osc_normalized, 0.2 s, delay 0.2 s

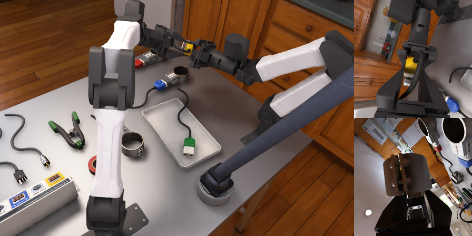R 405 -213 979, 94 33 -6, -21 43 -88, 40. L 356 -152 1025, -28 -89 -35, -20 41 -89, 35. Camera -234 371 1533, 52 -45 -73, -59 -80 7

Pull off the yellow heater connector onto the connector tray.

[-0.017, -0.001, -0.042, -0.004, 0.041, 0.004, 0.21, -0.024, 0.015, 0.074, -0.039, -0.030, -0.016, 0.32]
